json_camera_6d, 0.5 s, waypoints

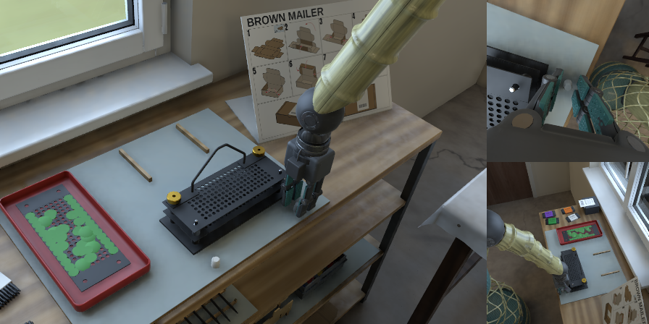R 117 79 1077, -9 75 66, 69 52 -50, 28. Base. Camera 798, 9 -74 -66
{"arm": {"position": [0.117, 0.079, 1.077], "rotation": [0.716, -0.411, 0.565, 0.693, 0.523, -0.497], "gripper": 0.028}, "base": [0.000, 0.000, 0.000]}

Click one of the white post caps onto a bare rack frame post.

{"arm": {"position": [0.116, 0.085, 1.082], "rotation": [0.715, -0.411, 0.565, 0.693, 0.525, -0.495], "gripper": 0.000}, "base": [0.000, 0.000, 0.000]}
